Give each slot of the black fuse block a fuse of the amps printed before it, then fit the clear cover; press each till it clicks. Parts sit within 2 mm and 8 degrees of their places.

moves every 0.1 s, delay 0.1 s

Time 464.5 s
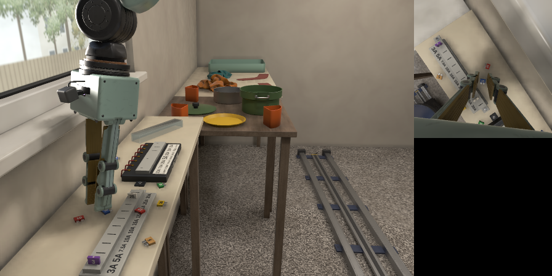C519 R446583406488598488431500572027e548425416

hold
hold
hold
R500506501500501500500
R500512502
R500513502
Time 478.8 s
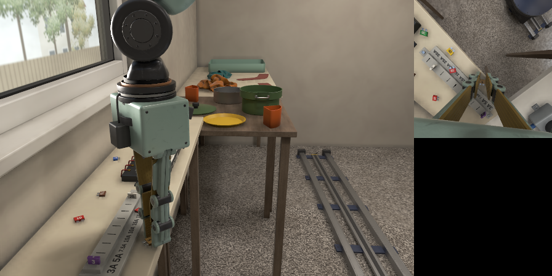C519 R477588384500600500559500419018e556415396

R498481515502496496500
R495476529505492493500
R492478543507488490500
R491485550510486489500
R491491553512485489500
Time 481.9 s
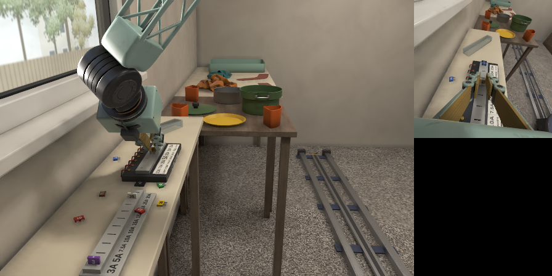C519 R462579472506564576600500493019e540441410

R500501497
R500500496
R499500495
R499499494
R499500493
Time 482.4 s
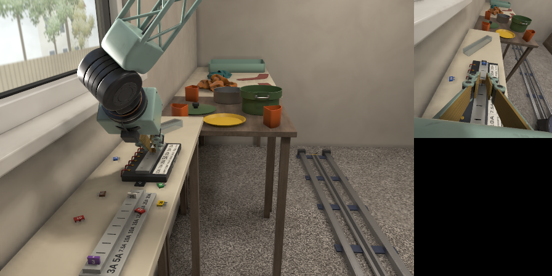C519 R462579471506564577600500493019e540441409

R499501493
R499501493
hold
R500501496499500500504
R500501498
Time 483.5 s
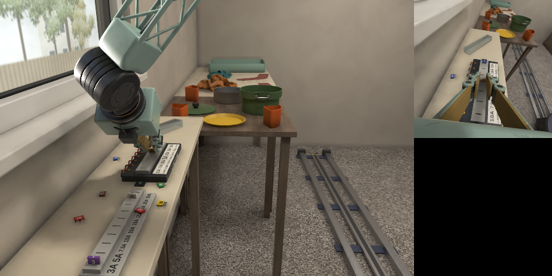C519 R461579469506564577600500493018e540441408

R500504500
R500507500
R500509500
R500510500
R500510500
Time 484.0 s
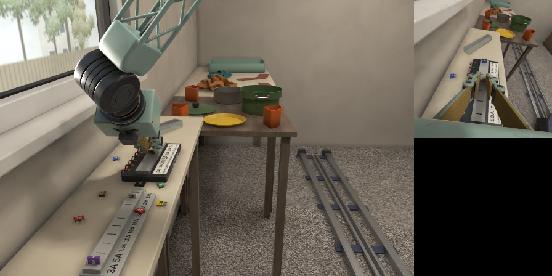C519 R461580469506564577600500493018e539442408

R500508500
R500507500
R500504500
R500501500498500500510
R500500500
hold
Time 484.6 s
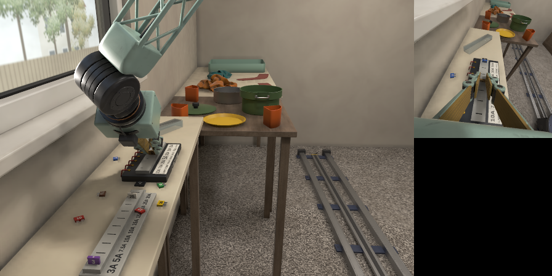C519 R461580469506564577600500493022e540442408

hold
hold
hold
R500496500
R499491497
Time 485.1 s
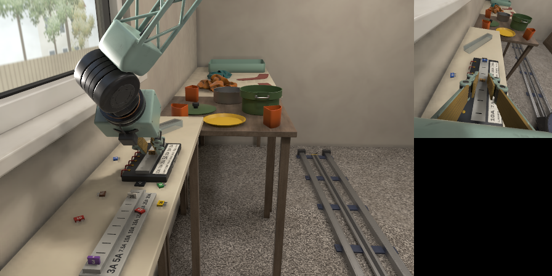C519 R461580469506565576600500493028e540441408

R494487484497495501500
R487487469493491501500
R483490457490488501500
R480496453488486501500
R480500452488485501500
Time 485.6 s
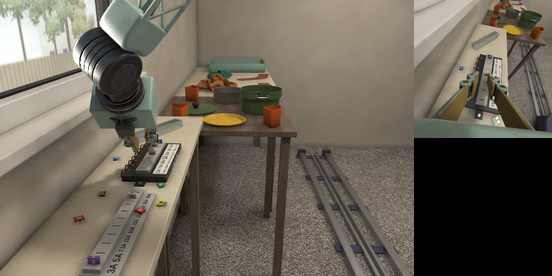C519 R456575455495572570600500507028e546431402

R479500451487485501500
R478502451487485500500
R479502452487485499500
R478503451487485498500
R478504451487486498500
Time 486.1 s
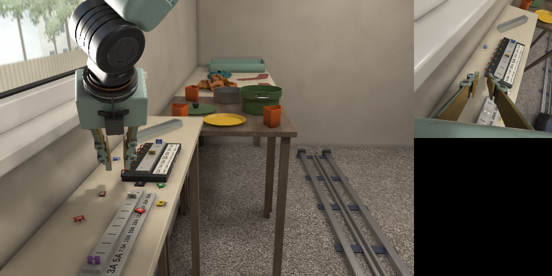C519 R446575429480584551595503532028e550425397

R478506452487486498500
R479508454487486498500
R481511462489488498500
R486513472491490498500
R492512484494494499500
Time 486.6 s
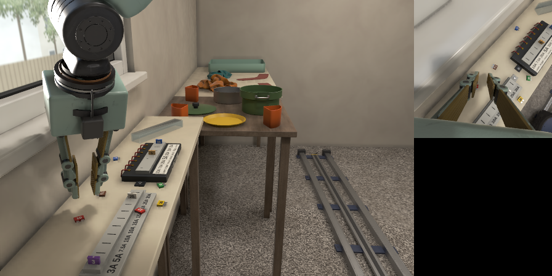C519 R437579405477592530585505552028e548428394

R497509494
R500506499
hold
hold
hold
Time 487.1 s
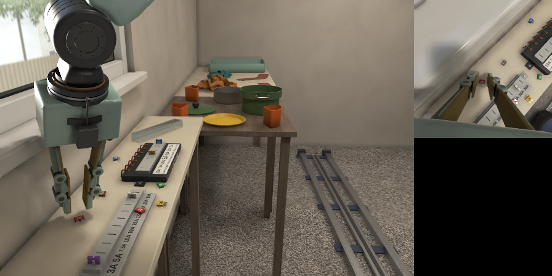C519 R436582403476594526584506555028e547429394

R500506500
R500512499
R499513499
R499509499
R500504500
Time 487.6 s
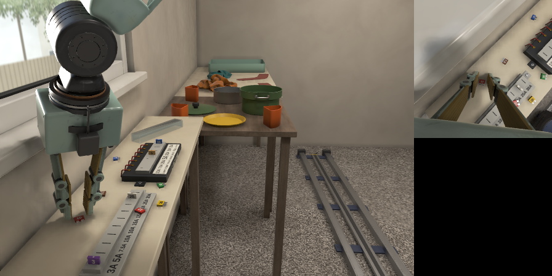C519 R436586402476594526584506555028e546432394

R500504500
hold
R500503500500500500484
hold
hold
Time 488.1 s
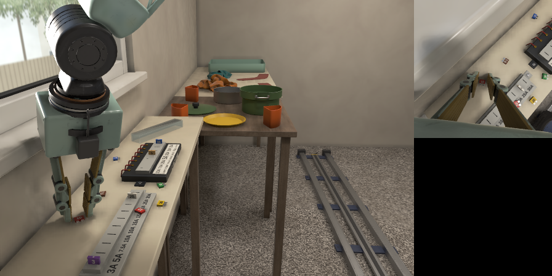C519 R436587402477594526584506555019e546432394

hold
hold
hold
R500497500
R501491502500501501500
R507481512504505502500
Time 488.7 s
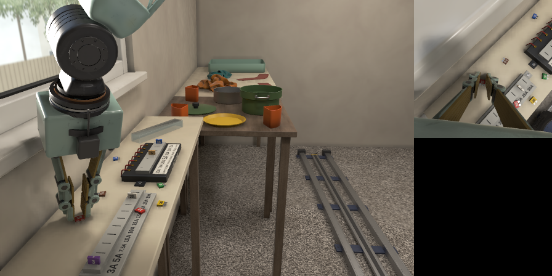C519 R436585403476594526584507554018e546431394

R515474523509510503500
R522477534514515504500
R526484541518518504500
R526490544521519503500
R526491545522520502500
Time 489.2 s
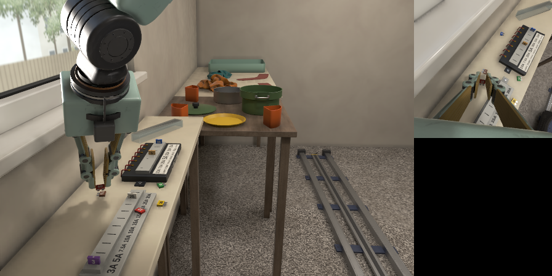C519 R446575421478583551594505533018e550425392

R525494545523521501500
R525496545523521500500
R523499543522519499500
R521501539520517498500
R516507530515513498500
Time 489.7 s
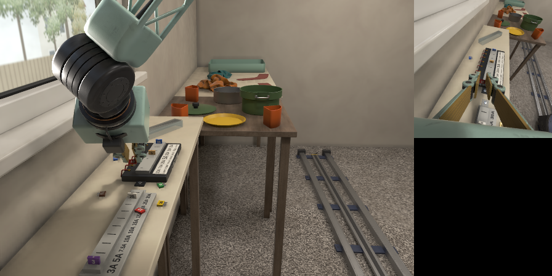C519 R457574443499561579600501501018e542440391

R511511519511509498500
R506510510
R502507503503502499500
R501503500
R500502500500500500500
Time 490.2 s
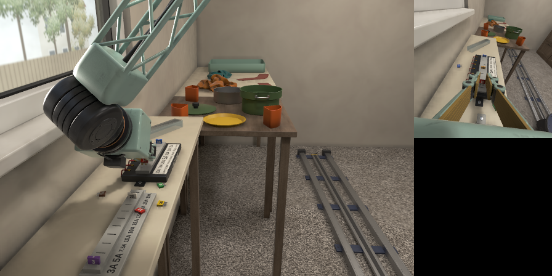C519 R460578449507553585600500492018e538451391

hold
R500500500
hold
hold
hold
R500503500
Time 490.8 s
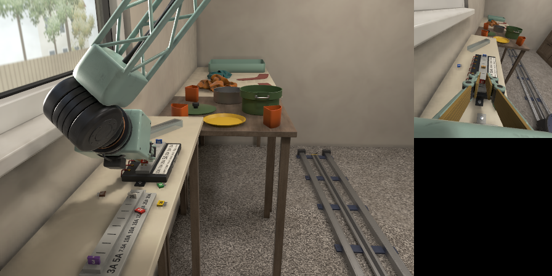C519 R460578449507553585600500492018e538451391

R499505501
R499505501
R500504500
R500502498
R500501497
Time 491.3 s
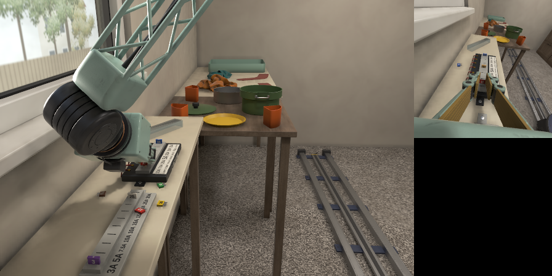C519 R460579449507552585600500492018e537452391

R500500496
R500498495
R499498494500500500504
R499499494
R499499493
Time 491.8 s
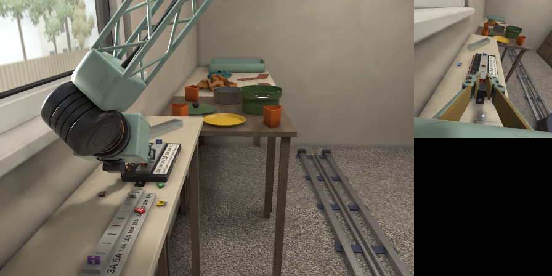C519 R460579447507552585600500492019e537452390

R499500493
hold
hold
hold
R500501499499500500490
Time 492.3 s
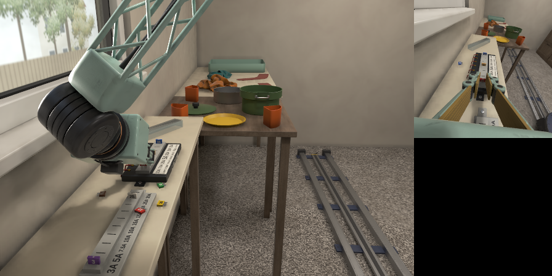C519 R460579445507552585600500492018e538452389

hold
R500503499
R500504500
R500507500
R500509500
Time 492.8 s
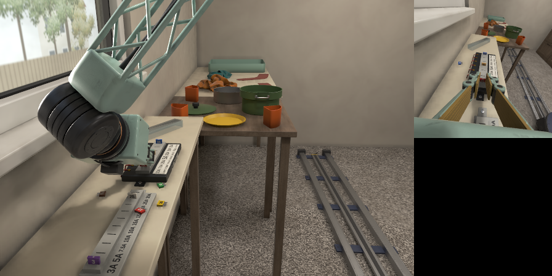C519 R460579445507552585600500492018e537453388

R500510500
R500511500
hold
R500507500
R500503501
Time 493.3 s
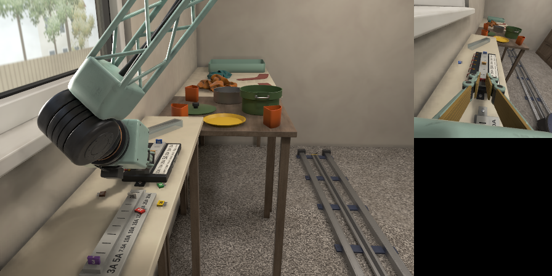C519 R460580445507552585600500492018e537454388

R500500501498500500510
hold
hold
hold
hold
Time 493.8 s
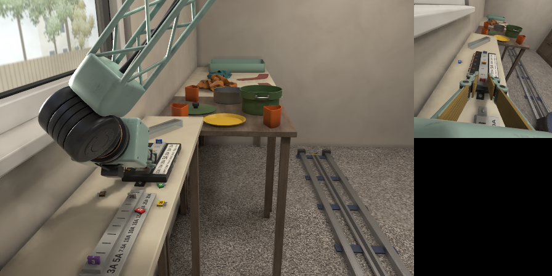C519 R460580445507553585600500492028e537453389

hold
R500495499500499501500
R501490498499498501500
R504488494495492500500
R507489491490485500500
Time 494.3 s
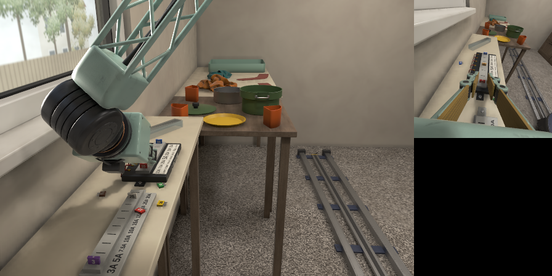C519 R460578444502555583600500497028e540447388

R511489487486481500500
R512493484483477498500
R512497483481475496500
R513498482479472493500
R513500480478470491500
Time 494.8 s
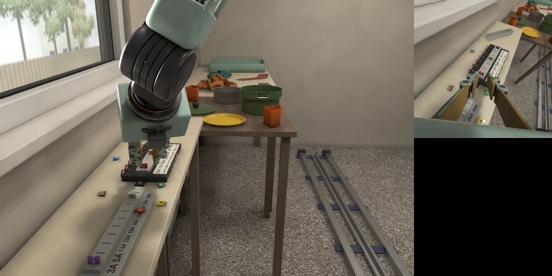C519 R466574436474575561592499540028e556415395

R511501483481474491500
R507501488486481492500
R504502491489485492500
R504501491490486492500
R504501491491486493500
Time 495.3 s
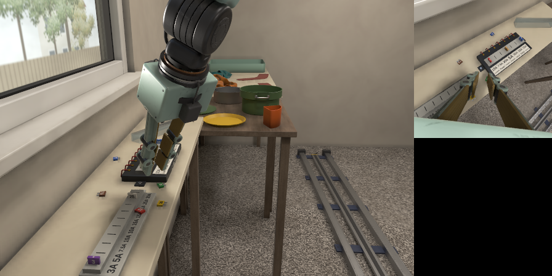C519 R471575429469590532571499571028e565402407

R503502492492487493500
R503502493493488493500
R502502493494489493500
R502503492494488493500
R502503491494488493500
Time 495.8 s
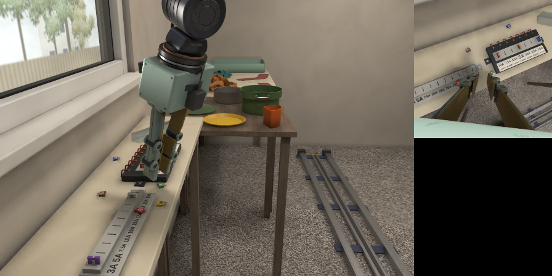C519 R473576425476596517553499585028e566401412

R503503490494487492500
R504504489494485491500
R503504488495484490500
R504506488495484489500
R504510486495483489500
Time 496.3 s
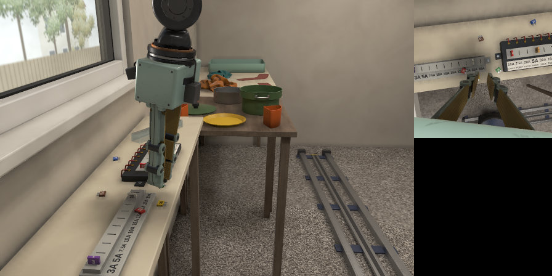C519 R475577419489599505528499596028e562405415

R504515486496483489500
R502514490497489492500
R500511496
R501504500499499500500
hold
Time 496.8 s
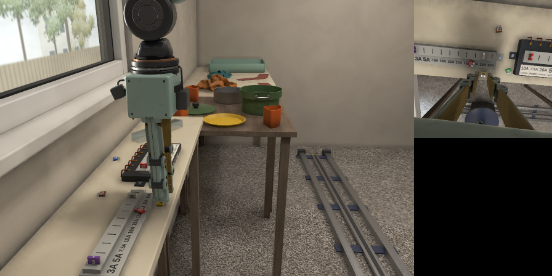C519 R476583415500600500512500599028e557412415

R500501500
hold
hold
hold
R500506500
R500511500500501500500
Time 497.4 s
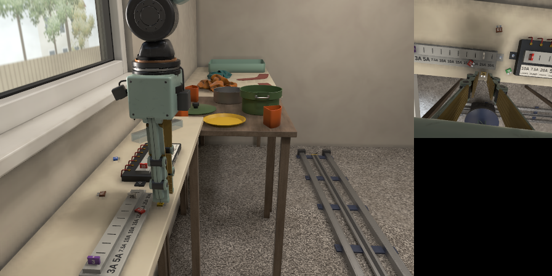C519 R476583415500600500512500599028e557412415

R500512501
R500508501
R500505500
R500504499
hold
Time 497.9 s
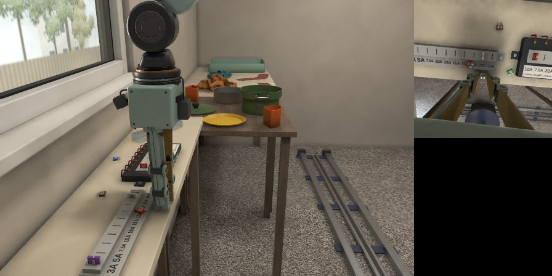C519 R476588415500600500513500599028e555415415

R500502500
R500502500500500500490
R500502500500500500490
R500502500500500500490
hold
R500502500500500500493
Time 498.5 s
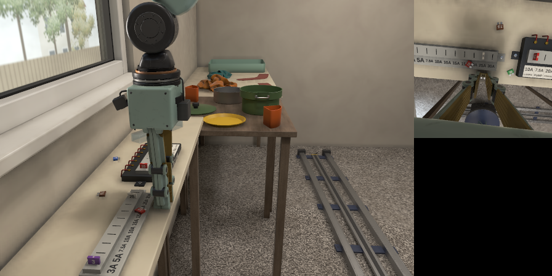C519 R476588415500600500513500599019e555415415

hold
hold
hold
R500497501500501500500
R500493503500503500500
R499489511500513500500
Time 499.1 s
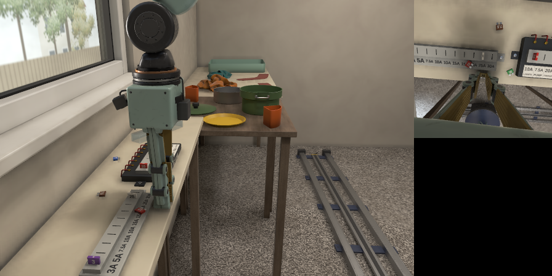C519 R477587416500600500515500599018e555414416

R497489520500524500500
R497491528499532500500
R497493531500536500500
R497495532500537500500
R497496531501537500500
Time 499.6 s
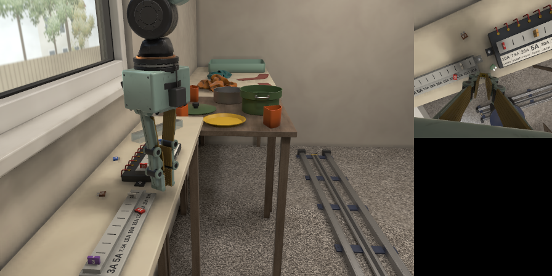C519 R475582429500600499566501575018e556413424

R497497531501537500500
R497498531501537500500
R498498530501537500500
R498499529500536500500
R498501524500531500500
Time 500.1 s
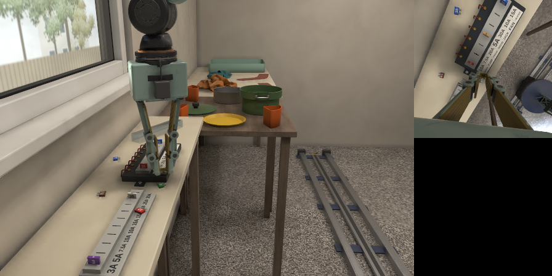C519 R472581445500600499599500517018e556414434

R499503519501524500500
R500505511501514500500
R500505505501506500500
R499505501
R499504500
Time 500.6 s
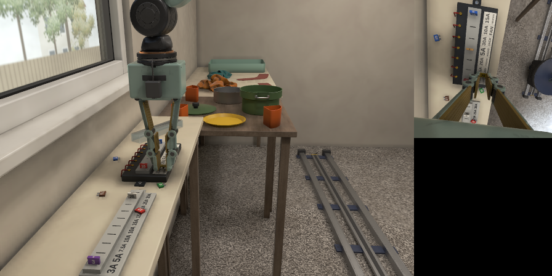C519 R472583451501600500600499492018e555417437

hold
R500501499500500501510
R500501499500500500509
R500501500500500500500
hold
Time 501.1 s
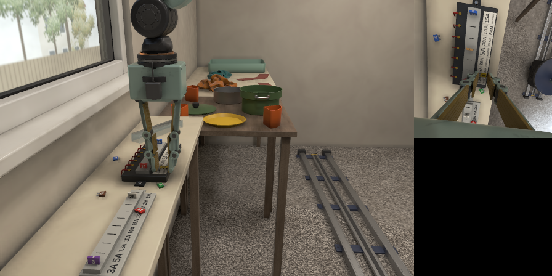C519 R472583451500600500600500492028e555416437

hold
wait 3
R500498500
R500493501
R501488508
R502487514
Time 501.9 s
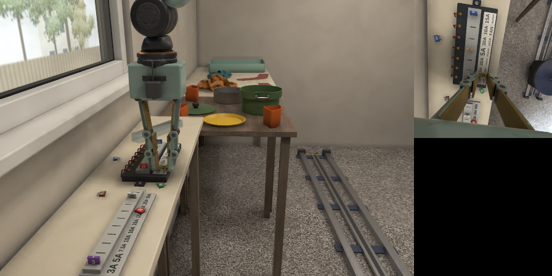C519 R472581451500600500600500492028e557415438

R502492513
R501497508
R500499503
hold
hold
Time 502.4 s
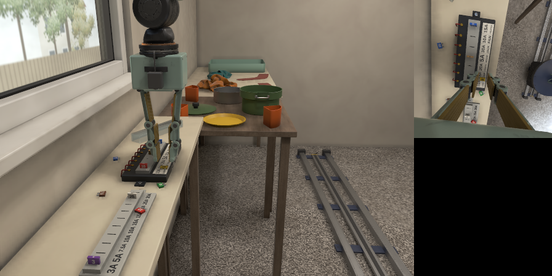C519 R472578456500600500600500492028e558414440

R500506502
R500512503
R500513503
R500509501
R500505500
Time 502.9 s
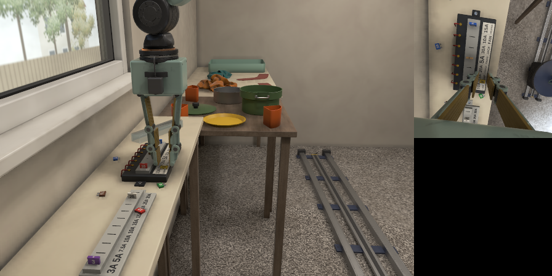C519 R472583457500600500600500492028e556417441

R500504500
hold
hold
hold
R500502500500500500490
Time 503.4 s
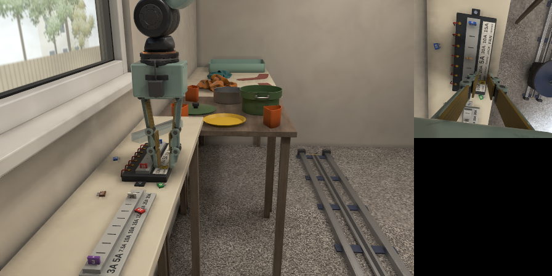C519 R472583457500600500600500492028e556417441

R500502500500500500490
R500502500500500500490
hold
R500502500500500499493
hold
R500502500500500500500
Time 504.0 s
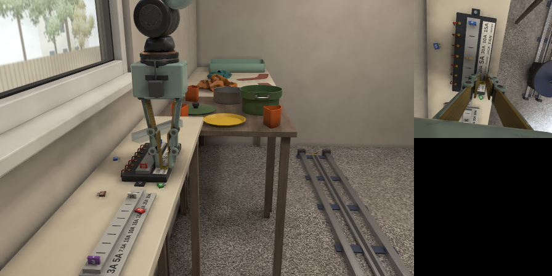C519 R472583457500600500600500493019e556417441

R500502500500500500504
hold
hold
hold
hold
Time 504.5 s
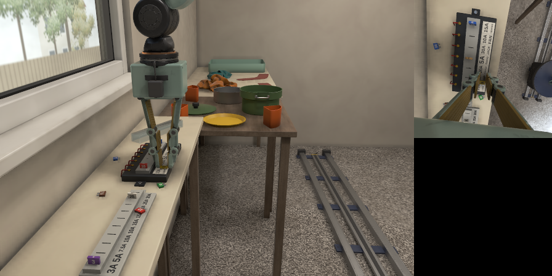C519 R472583457500600500600500493018e556417441

hold
hold
R500502500500500500510
R500502500500500500509
hold
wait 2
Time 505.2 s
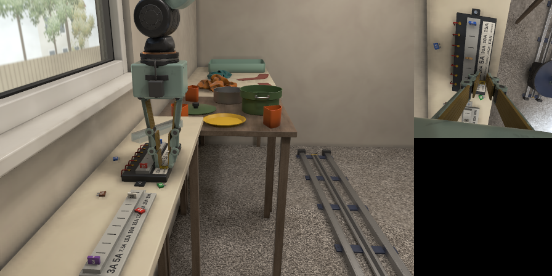C519 R472583457500600500600500493026e556417441

hold
R500501499
R500499497500501500500
R500500496500502500500
R500502497
hold
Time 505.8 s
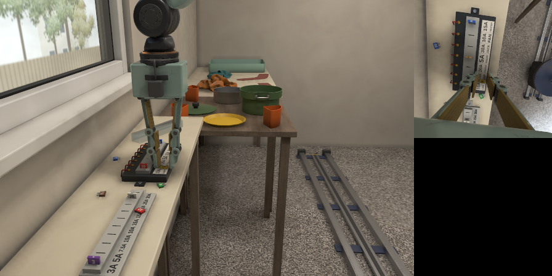C519 R472583456500600500600500491028e556417440

R500502500
R500502500500500500485
hold
hold
hold
hold
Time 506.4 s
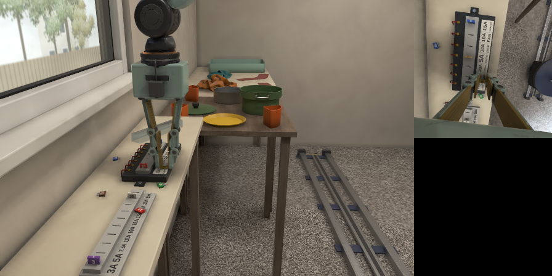C519 R472583456499600500600501491018e556416440

hold
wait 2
R500497500
R499491501502500499500
R496483504510499498500
R492479507519499497500
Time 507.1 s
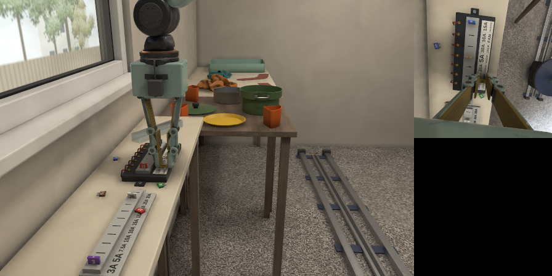C519 R472581456500600502600500491018e557415438

R489482508526500496500
R487487509530500496500
R487492509531499496500
R487495510533499496500
R485497511536499496500
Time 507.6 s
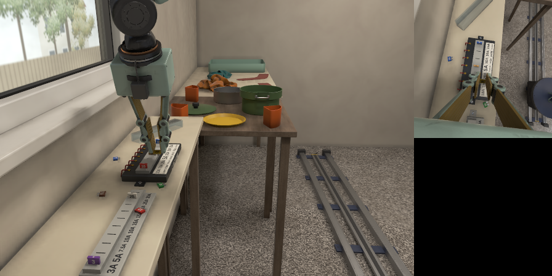C519 R466574461505590544600499492018e550422418

R485504510533499497500
R489510507526499498500
R494511504516499500500
R498508501
R500504500502499500500
